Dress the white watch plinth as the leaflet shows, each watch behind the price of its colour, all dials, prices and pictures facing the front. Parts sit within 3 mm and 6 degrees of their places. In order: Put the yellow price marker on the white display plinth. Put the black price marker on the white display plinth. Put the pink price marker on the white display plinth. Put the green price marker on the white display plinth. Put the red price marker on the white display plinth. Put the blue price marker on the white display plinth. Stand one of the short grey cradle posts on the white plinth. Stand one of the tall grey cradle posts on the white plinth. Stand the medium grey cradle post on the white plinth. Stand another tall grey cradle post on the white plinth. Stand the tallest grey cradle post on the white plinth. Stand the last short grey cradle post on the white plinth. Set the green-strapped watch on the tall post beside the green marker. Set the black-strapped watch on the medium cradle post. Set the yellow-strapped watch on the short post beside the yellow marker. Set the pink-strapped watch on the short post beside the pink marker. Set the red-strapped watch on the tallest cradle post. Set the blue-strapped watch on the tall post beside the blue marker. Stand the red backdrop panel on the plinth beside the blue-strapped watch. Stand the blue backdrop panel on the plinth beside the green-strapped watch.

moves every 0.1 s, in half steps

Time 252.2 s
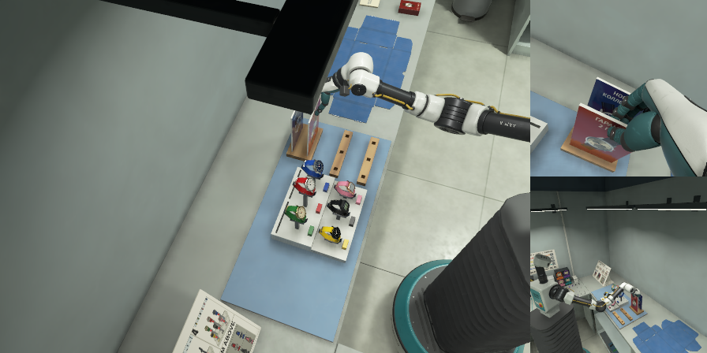C561 R520796474484596478407493535002t515537625i521553625m504554625r487552622l472552610e622771444

R503470497i500492497m500497499r500497499l500498499
R506454495499500498500
R511448488496498495500
R522448473491490487500i499493497l501498499
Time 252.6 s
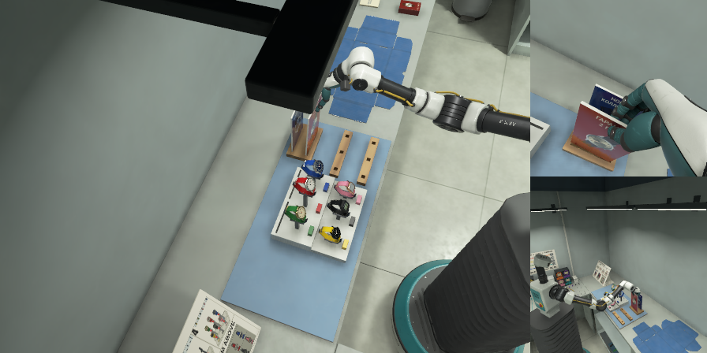C561 R520790473486596476406495535000t516538624i522553625m504553625r487552622l472551609e621769445

R537450455486482478500t501516494
R547452441482476470500
R552454434480472467500
R547460438481474469500
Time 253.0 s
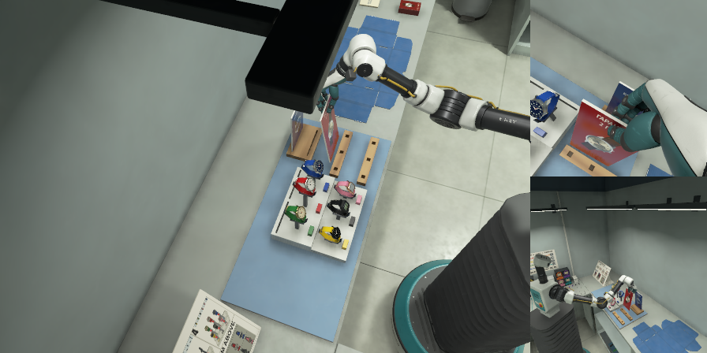C561 R529780462508593465403516519000t516538624i521554625m504553625r487551622l473550609e617763444

R539468450485480476500
R528478468488486484500
R514488485
hold
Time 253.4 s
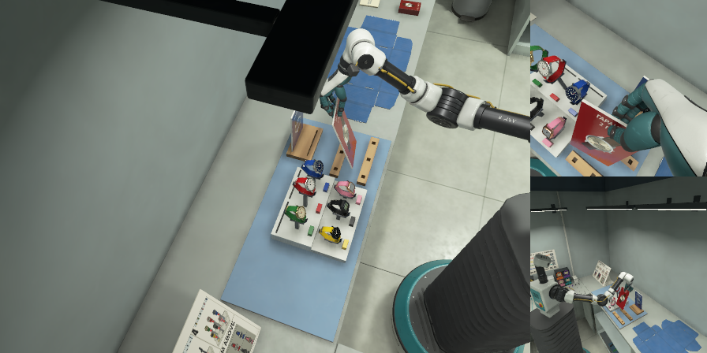C561 R535776455523588459404528507000t516538624i521554625m504553625r487551622l473550609e614760443

hold
hold
B504500498
Rt500515495i499491497r501498499 B512499495
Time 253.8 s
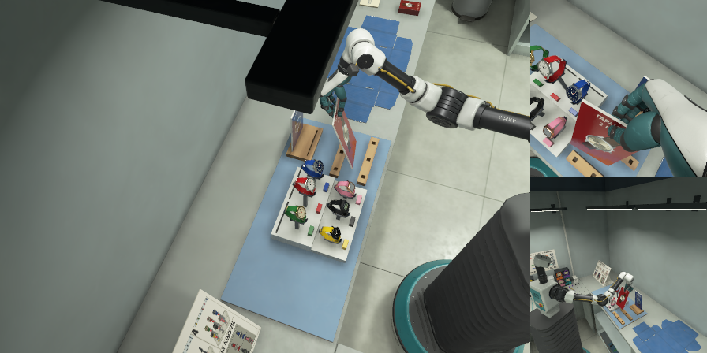C561 R535776455523588459404528507000t516538624i521554625m504553625r487551622l473550609e613760443

B521498492
B530497489
B536497486
R495500497 B541497483
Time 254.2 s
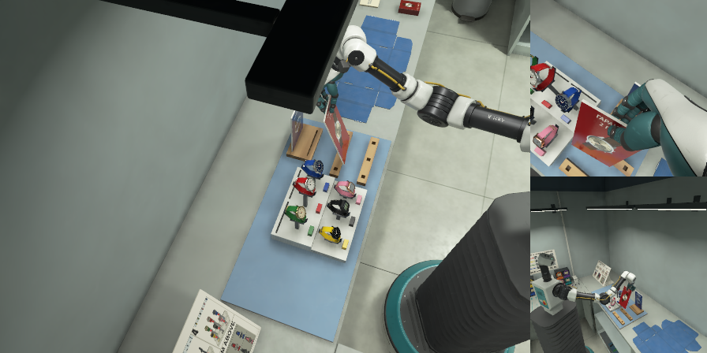C561 R527776459522588458405528511000t516538624i521554626m504553625r488551622l473550609e604760444

B543496482
B544496482
B545496483
B542496484
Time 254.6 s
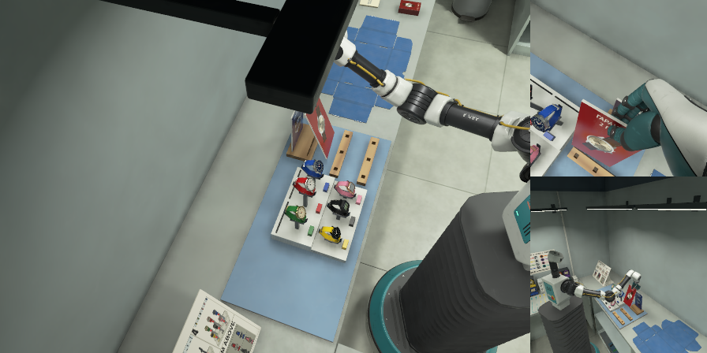C561 R515776467520588457405528515000t516538624i521554626m504553625r488551622l473550609e592760448

B537496485
B531497487
B523498491
B515499494
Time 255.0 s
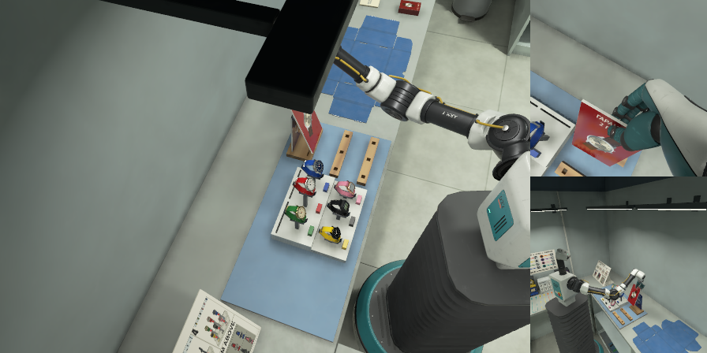C561 R505776473518588457406529519000t516538624i521554626m504553625r488551622l473550609e583760452

hold
hold
hold
R492500475t499515494m501497498 B500500500
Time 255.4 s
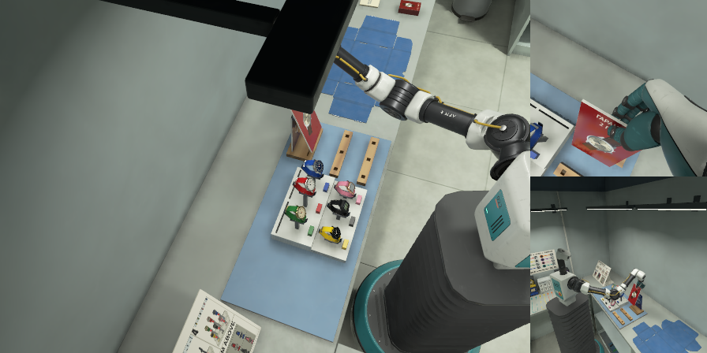C561 R505776473518588457406528519000t516538624i521554626m504553625r488551622l473550609e582760452

R473506450503500500500
R456510422
R453510406503500500500
R457510395501500502500
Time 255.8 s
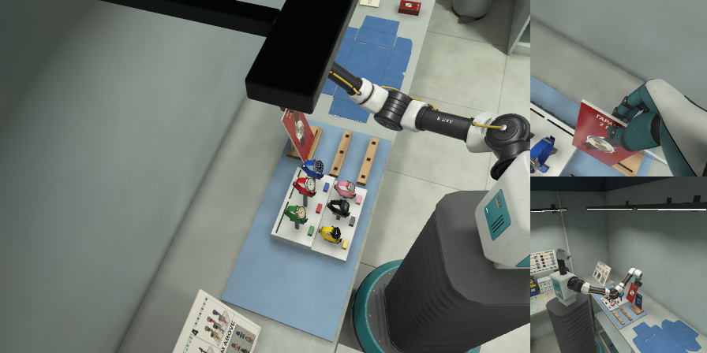C561 R497778460518589458406528520000t516539624i521554626m504553624r488551622l473550609e576765444

R462508395
R468510401498500501500
R471514411497500500500
R481520438
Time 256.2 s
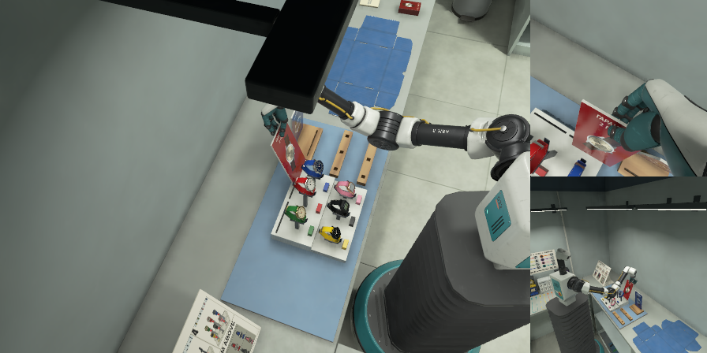C561 R490781439517589457406528520000t516539624i521554626m504553624r488551622l473550609e570771431

R490522464499500498500
R498514486
R502504493
hold
